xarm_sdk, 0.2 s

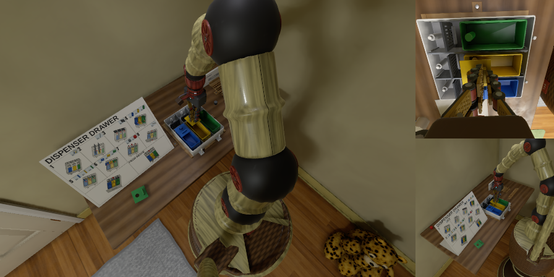R 459 -155 122, -1 9 -100, -100 -2 1, 5. Base. Camera 25 145 860, 36 -32 -87, -66 -75 0
arm.set_servo_cartesian([458.8, -154.6, 122.3, 179.7, 5.1, -88.9])
arm.set_gripper_position(31)
base.move(0.0, 0.0, 0.0)

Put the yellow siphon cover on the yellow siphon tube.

arm.set_servo_cartesian([459.1, -155.7, 120.8, 179.6, 5.1, -89.4])
arm.set_gripper_position(0)
base.move(0.1, 0.1, 0.0)
